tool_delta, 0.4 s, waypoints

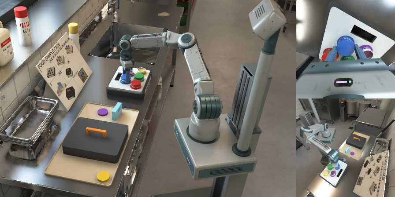R -84 1130 1786, -1 100 0, -31 0 95, 56. Base. Camera 1217, 2 58 81, 100 -4 0

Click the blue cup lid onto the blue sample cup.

R500500512500500500490 B500500500
